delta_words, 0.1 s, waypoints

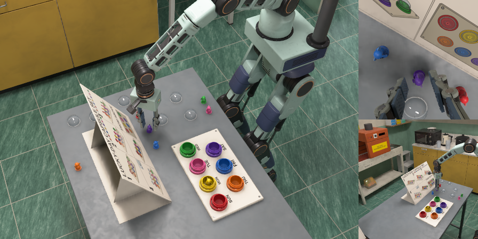R -119 1313 1029, 1 100 0, -94 1 33, 40. Base. Camera 2160, 0 78 62, 100 0 0

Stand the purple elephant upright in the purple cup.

R down 2 tipaway 0 B500500500
